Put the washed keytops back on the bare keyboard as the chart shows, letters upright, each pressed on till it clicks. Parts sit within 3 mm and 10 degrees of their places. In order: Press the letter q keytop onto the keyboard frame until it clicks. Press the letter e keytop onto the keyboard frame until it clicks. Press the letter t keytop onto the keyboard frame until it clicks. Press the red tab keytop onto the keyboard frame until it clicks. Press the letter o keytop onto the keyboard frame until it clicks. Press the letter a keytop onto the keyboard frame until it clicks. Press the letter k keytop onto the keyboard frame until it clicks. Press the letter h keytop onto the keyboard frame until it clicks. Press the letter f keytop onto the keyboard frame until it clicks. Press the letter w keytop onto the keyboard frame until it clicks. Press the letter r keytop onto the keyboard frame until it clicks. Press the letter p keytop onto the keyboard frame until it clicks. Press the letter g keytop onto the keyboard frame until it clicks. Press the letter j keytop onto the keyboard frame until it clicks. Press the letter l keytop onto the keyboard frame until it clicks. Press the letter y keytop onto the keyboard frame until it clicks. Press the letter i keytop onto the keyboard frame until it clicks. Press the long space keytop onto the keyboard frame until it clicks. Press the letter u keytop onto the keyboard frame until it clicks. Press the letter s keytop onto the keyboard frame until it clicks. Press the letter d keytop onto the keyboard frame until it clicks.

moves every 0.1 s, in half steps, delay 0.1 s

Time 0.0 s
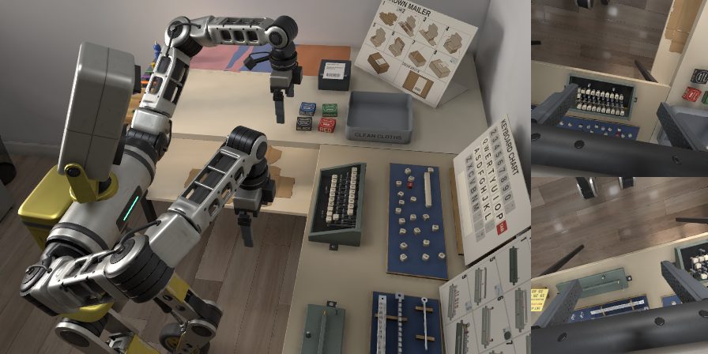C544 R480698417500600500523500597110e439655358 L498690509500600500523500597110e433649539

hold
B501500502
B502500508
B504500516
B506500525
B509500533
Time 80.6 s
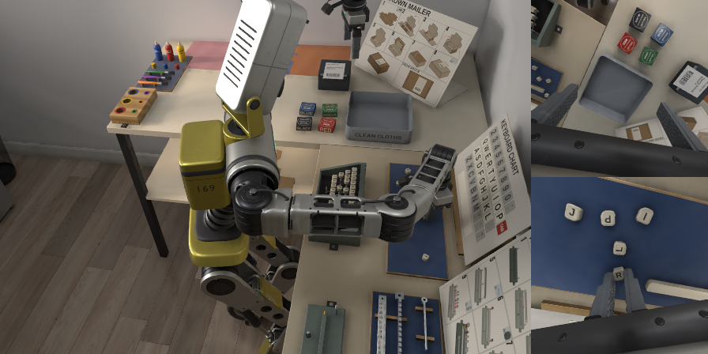C544 R594764475500600500476500597014e553698417 L550690585500600500491500600110e479649593

hold
R500498500
R500484500
R498472501500502500500
R492474506500516500500
R481484508500534500500
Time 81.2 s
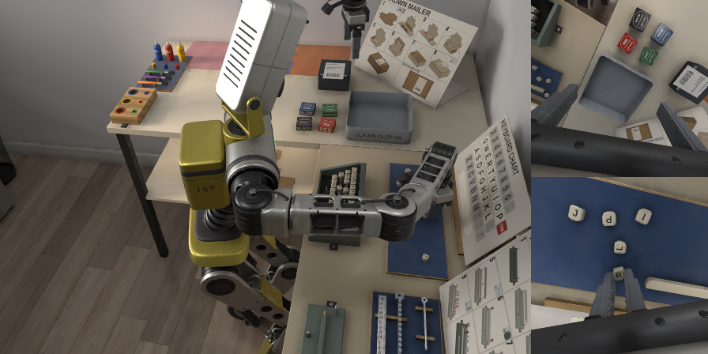C544 R594761475500600500476500597014e553696416 L550690585500600500491500600110e479649593

R470488513500558500500e498482494
R459486518500578500500
R449480522500594500500
R445474522500602500500
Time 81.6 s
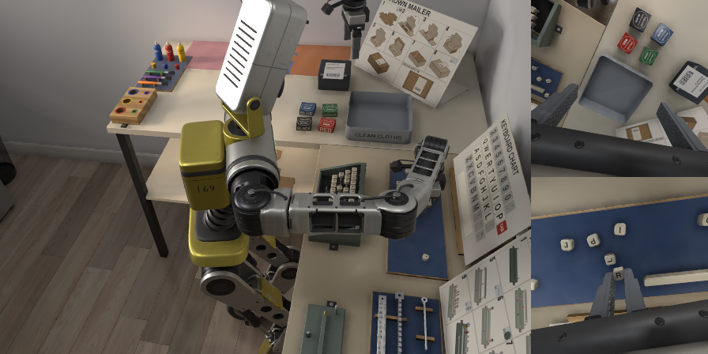C544 R588758478500600500516500599014e553693415 L550690585500600500491500600110e479650593

R443468523500606500500
R443466523501606502500
R443466523501606502500
R443468523500608500500
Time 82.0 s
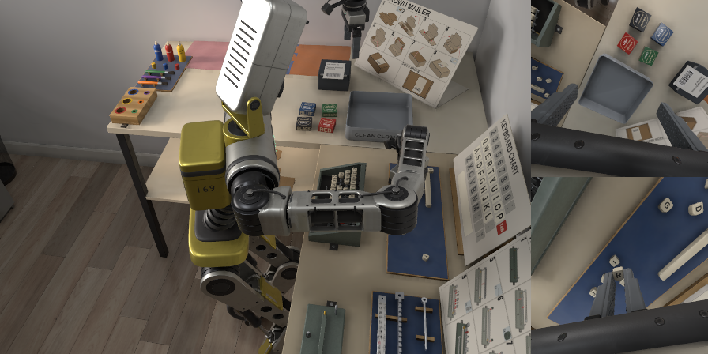C544 R576752482500600500579500561014e553688415 L550690585500600500491500600110e479649593

R442474524500608500500
R442482524500606500500e497470514
R443490523500606500500
R445496522500608500500
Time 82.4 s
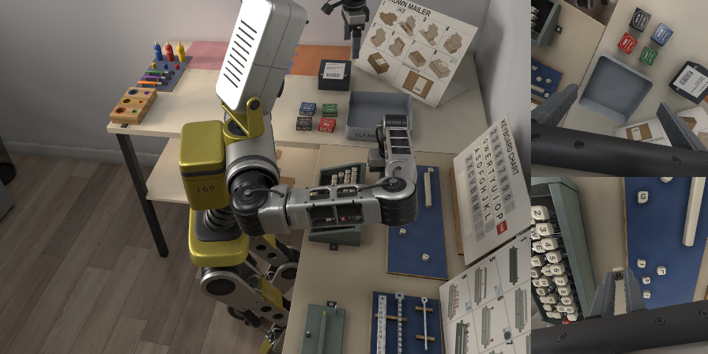C544 R564746487500600500599500488014e552683417 L550690585500600500491500600110e479649593

R444500525501608502500
R444500525501608502500
R443500523500608500500
R445500522500604500500e493472529
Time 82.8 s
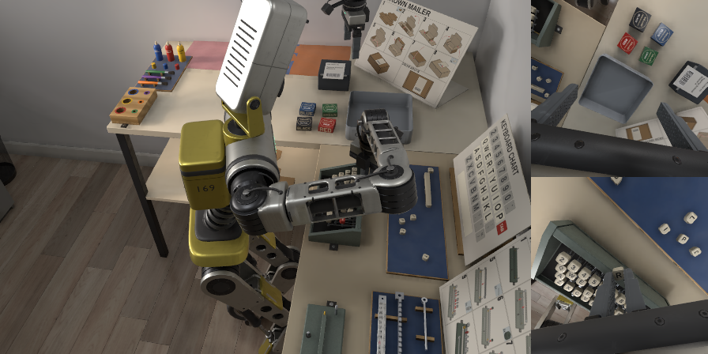C544 R552745493500600500561500421014e552679421 L550690585500600500491500600110e479649593

R448500520500594500500
R459500518500578500500
R472504512500556500500
R483512507501536502500
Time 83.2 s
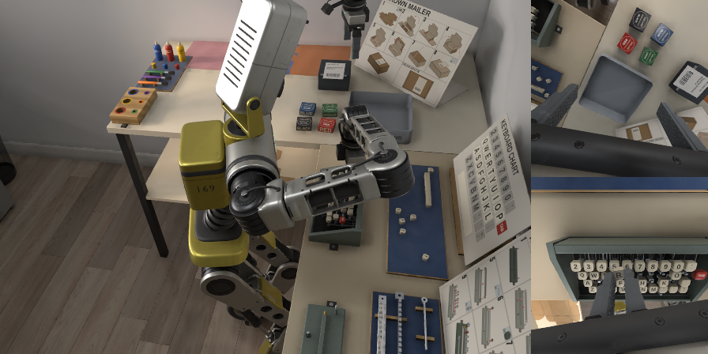C544 R542745497501600500498500400014e550673427 L550690585500600500491500600110e479649593

R492522503501518502500
R497528502
R498520501
hold
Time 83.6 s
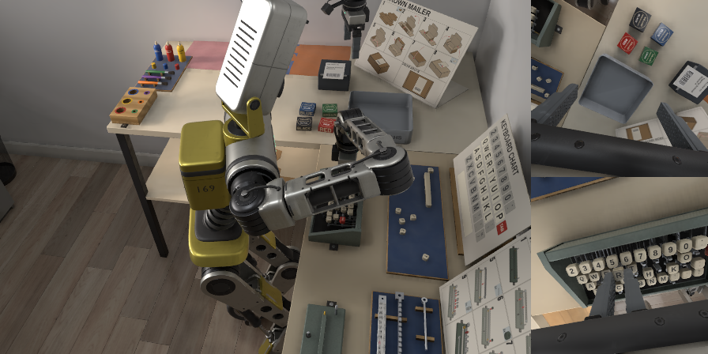C544 R539750498500600500481500402014e550675429 L550690585500600500491500600110e479649593

hold
hold
R498504501
R496508501
R497510499
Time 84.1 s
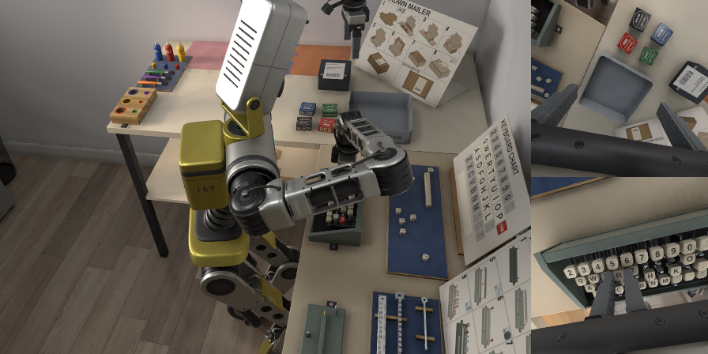C544 R539751498500600500482500402014e551675429 L550690585500600500491500600110e479649593

R500508500
R500506500
hold
hold
R500504500500500500510
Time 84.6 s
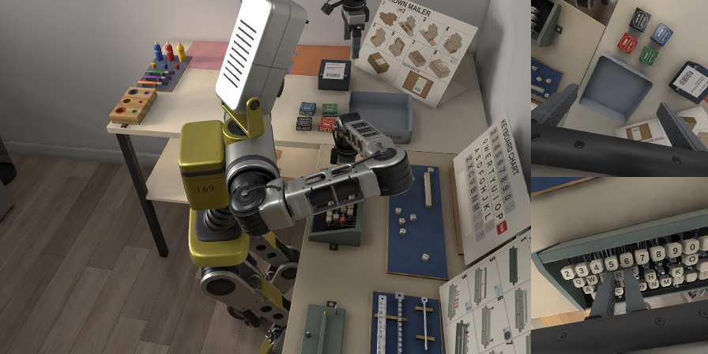C544 R539752498500600500482500402014e551676430 L550690585500600500491500600110e479649593

R500504500500500500505
hold
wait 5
R500500500
R502494499
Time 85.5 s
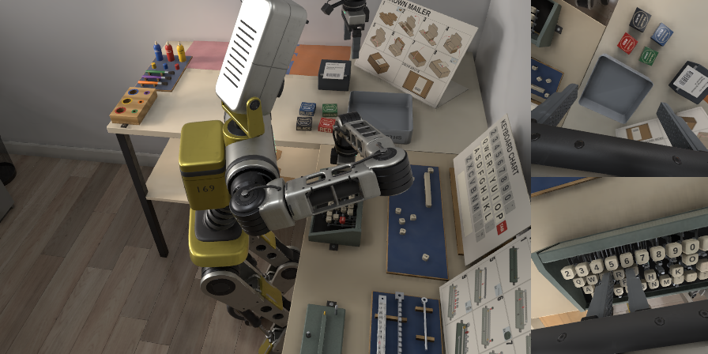C544 R539752498500600500482500402019e551676430 L550690585500600500491500600110e479649593

R503490501
hold
R500496500
hold
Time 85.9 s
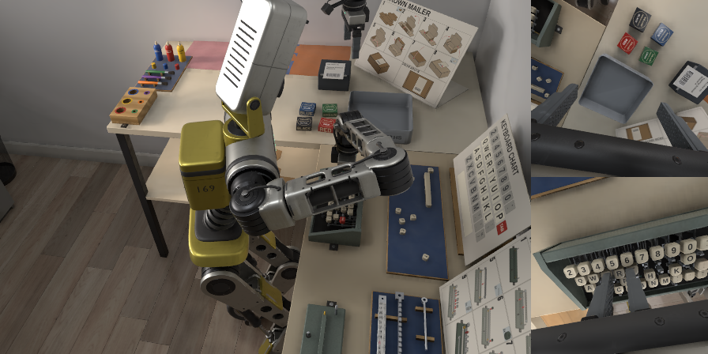C544 R539751498500600500482500402019e550675429 L550690585500600500491500600110e479649593

R500498500500500500481
R500500500
hold
hold
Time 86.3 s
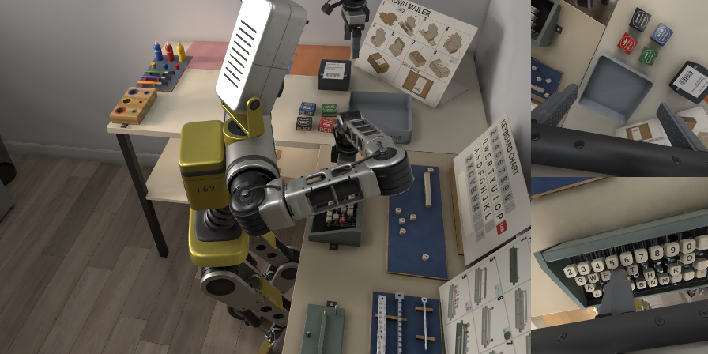C544 R539750498500600500482500402000e550675429 L550690585500600500491500600110e479649593

R500510500
R500526500
R500528500
R500522500
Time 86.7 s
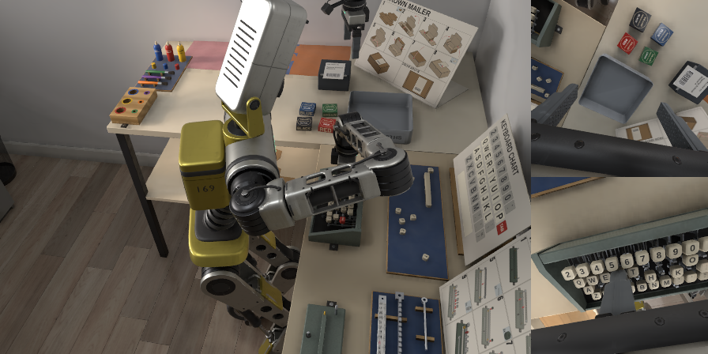C544 R539752498500600500482500402000e551676430 L550690585500600500491500600110e479649593

hold
hold
hold
R500498500
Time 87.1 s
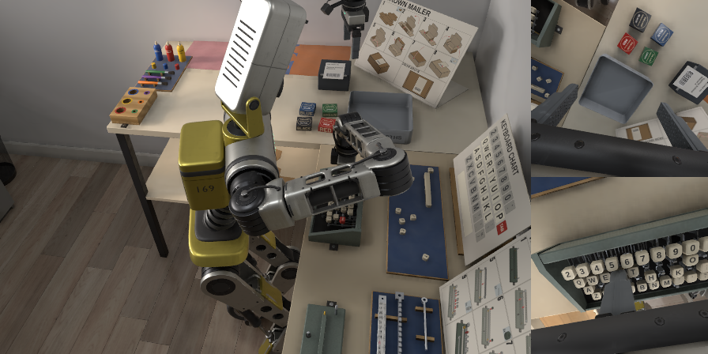C544 R539752498500600500482500402000e551676430 L549690585500600500491500600110e479649593

R503478498498500501520
R518470488500498500500
R536478474502494499500
R561490457500490500500
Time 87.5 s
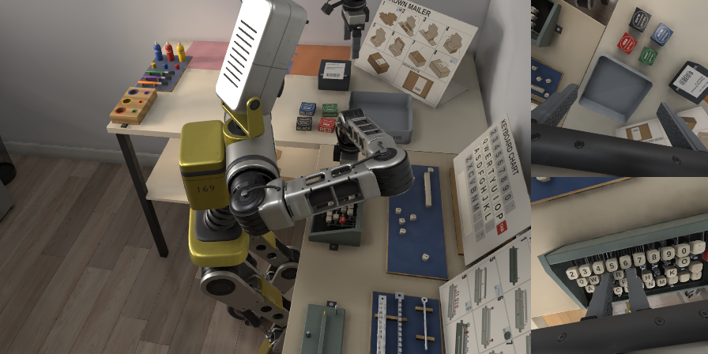C544 R541748496500600500483500402020e550674428 L550690585500600500491500600110e479650593

R582500443500488500500
R598512430500486500500
R603526424500484500500
R595550430500484500500
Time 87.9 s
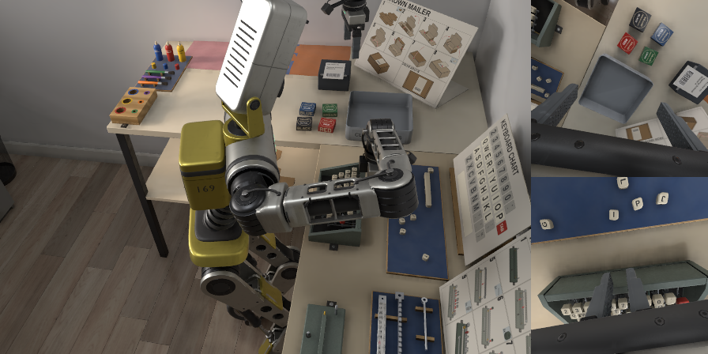C544 R559749483500600500492500400020e550677415 L550690585500600500491500600110e479649593

R581568441500486500500
R557554460499490498500
R537526476
R517506489
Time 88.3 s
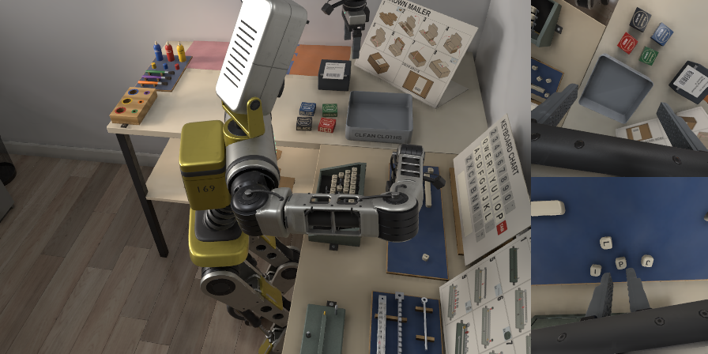C544 R575760472500600500501500400020e551685407 L550690585500600500491500600110e479649593

R505502497500500500500
hold
hold
hold
hold
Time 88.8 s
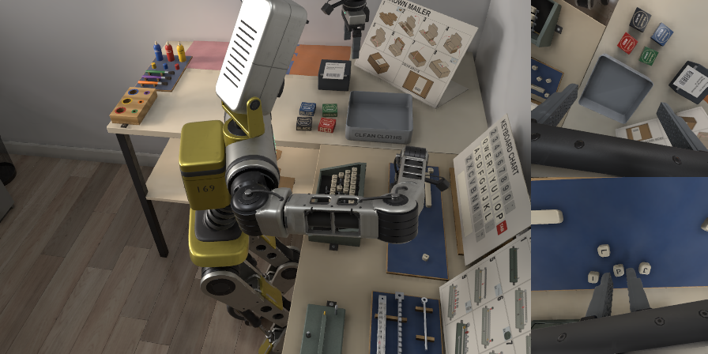C544 R576761471500600500501500400020e551686407 L550690585500600500491500600110e479649593

R498512501
R498524501
R500522500
R500508500500500500480
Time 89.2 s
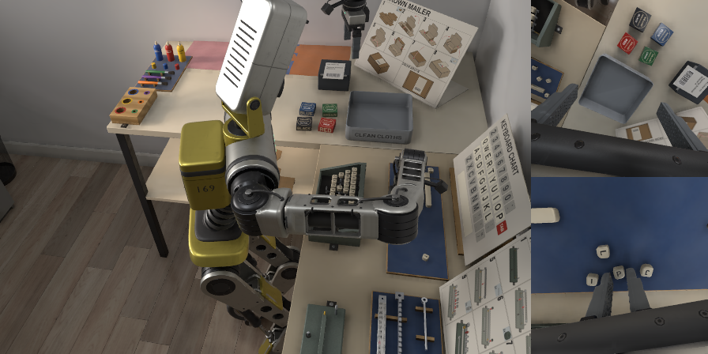C544 R576764472500600500501500400020e551687407 L550690585500600500491500600110e479649593

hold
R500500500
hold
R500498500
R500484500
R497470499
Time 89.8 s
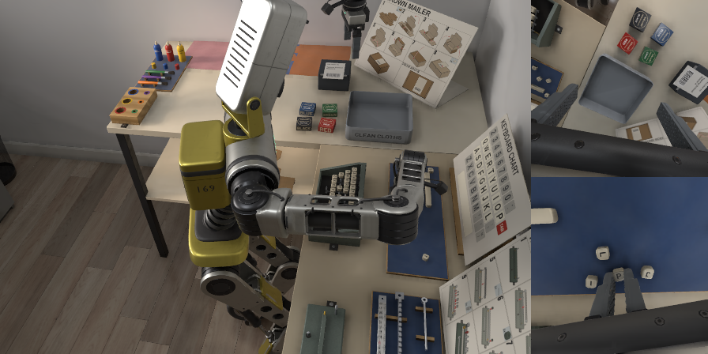C544 R576764472500600500501500400014e551688407 L550690585500600500491500600110e479649593

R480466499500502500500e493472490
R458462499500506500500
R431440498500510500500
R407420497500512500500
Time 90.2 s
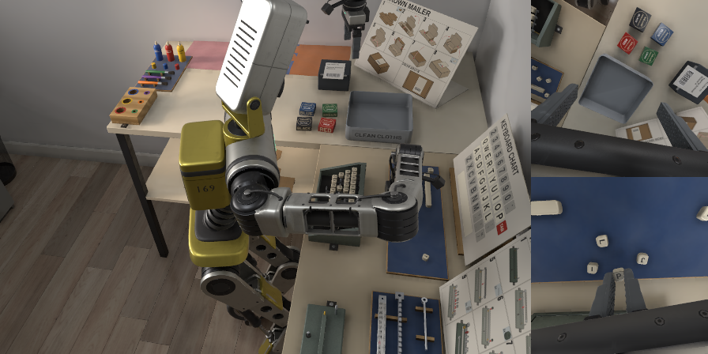C544 R572757471500600500499500400014e550683405 L550690585500600500491500600110e479649593

R389440495500514500500
R380474493499516503500
R391496495499516503500
R408502496499514503500e494480506
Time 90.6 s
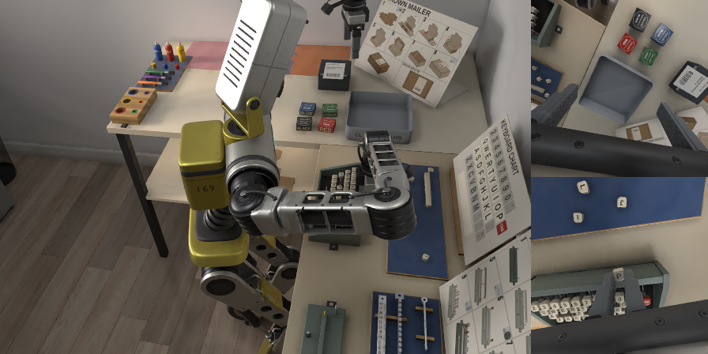C544 R549745470501600500489501401014e546674400 L550690585500600500491500600110e479649593

R434506498498508501500
R458512499498504501500
R480522499
R494530499501502502500
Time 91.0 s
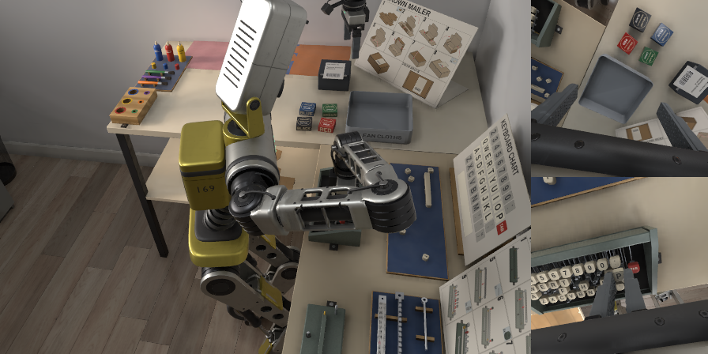C544 R535746470500600499482500402014e545671402 L550690585500600500491500600110e479650593

R500522500
hold
hold
hold
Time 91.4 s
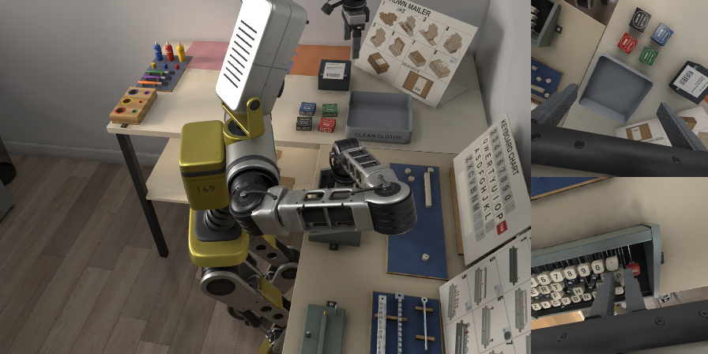C544 R534751470500600500481500402014e546673402 L550690585500600500491500600110e479649593

R498504501
R496508501
R497510499
R500508500
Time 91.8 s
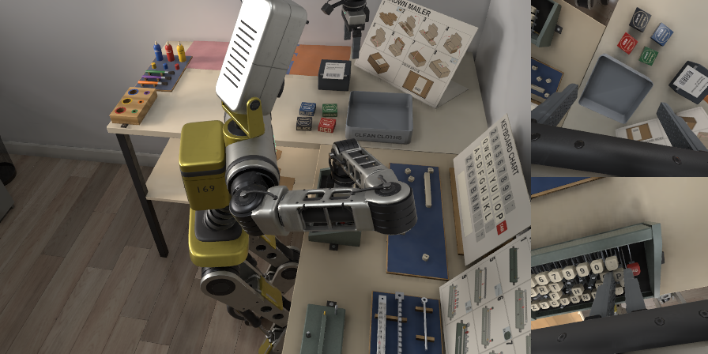C544 R534752470500600500481500402014e547674403 L550690585500600500491500600110e479649593

hold
hold
R498504501500500500510
R498504501500500500505
hold
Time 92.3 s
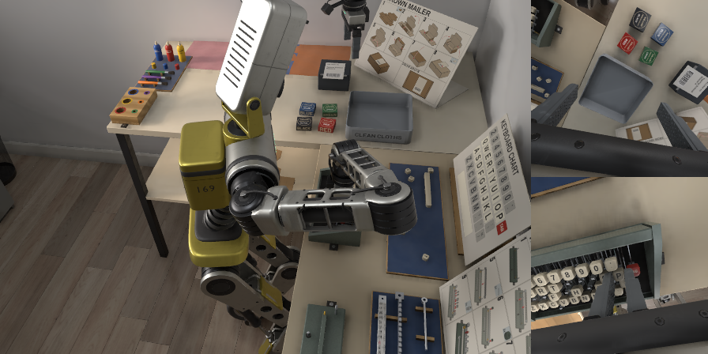C544 R533752470500600500481500402024e547674403 L550690585500600500491500600110e479649593

hold
R500500500
R500494500
R500490500
hold
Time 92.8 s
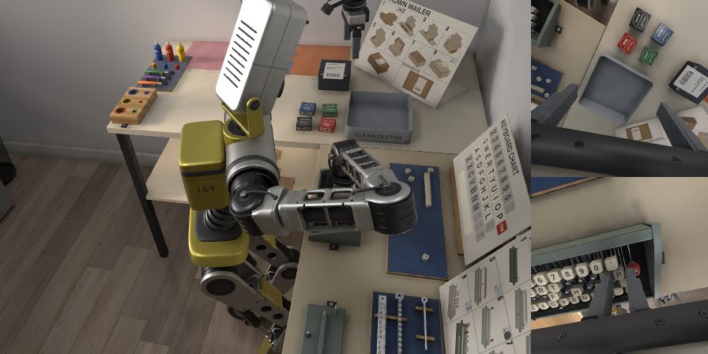C544 R533752470500600500481500402019e547674403 L550690585500600500491500600110e479650593

R500496500
hold
R500498500500500500481
hold
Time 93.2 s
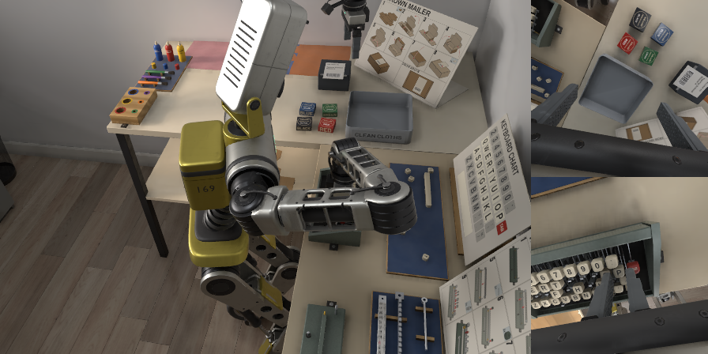C544 R533750470500600500481500402019e546673402 L550690585500600500491500600110e479650593

hold
hold
R502510499
R500526500
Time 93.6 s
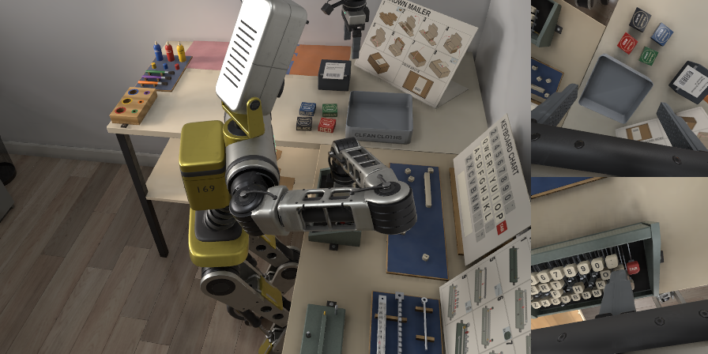C544 R533750470500600500481500402000e546673402 L550690585500600500491500600110e479649593

R500530500
hold
hold
hold
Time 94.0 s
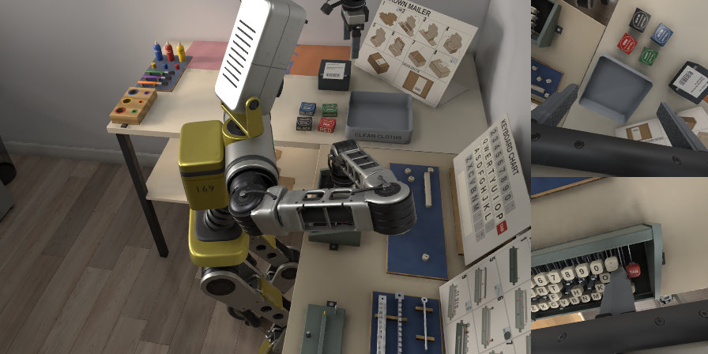C544 R534752470501600500481500402000e547674403 L549690585500600500491500600110e479649593

hold
R500498500
R501478502501498502520
R513470513500486500500
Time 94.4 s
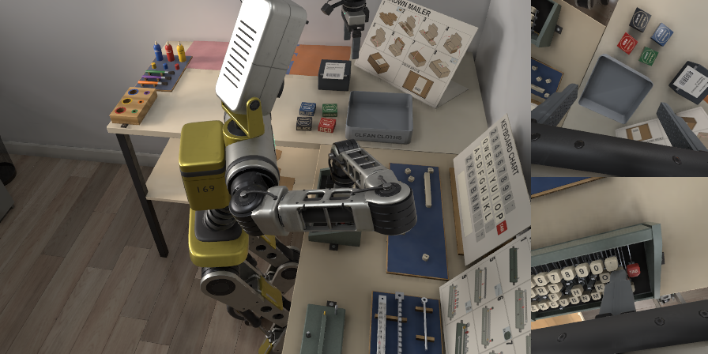C544 R534751470500600500481500402000e547674403 L550690585500600500491500600110e479650593

R527478523500474500500
R548490540500456500500
R564498553500440500500
R576500564500430500500
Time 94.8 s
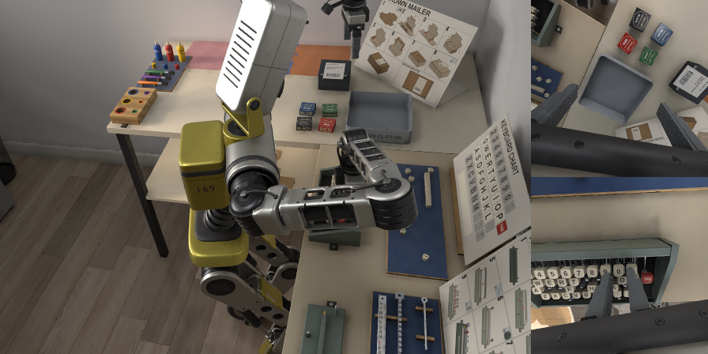C544 R541747476500600500506500400020e547674405 L550690585500600500491500600110e479650593

R584500569500422500500e517518561
R588500571502420499500
R588506571502420499500
R586530572502418499500
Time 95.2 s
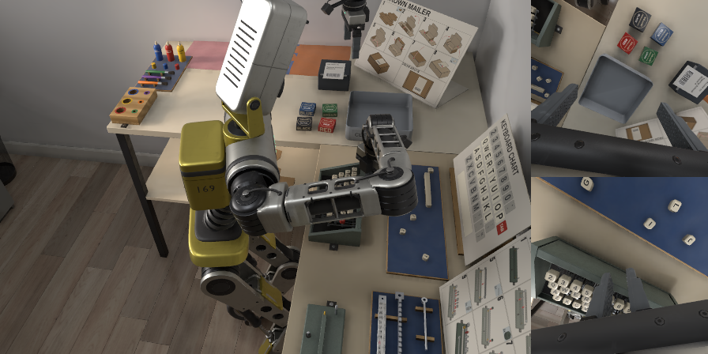C544 R559747491500600500558500419020e551678418 L550690585500600500491500600110e479649593

R584554569501420497500
R577558562501428497500
R564550553501440497500
R546530537502458499500
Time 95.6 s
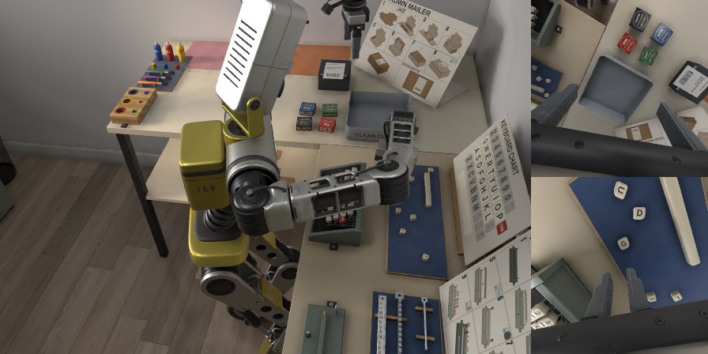C544 R576757504499600500592500461020e552689435 L550690585500600500491500600110e479649593

R530514523502474499500
R515504512501488497500
hold
hold
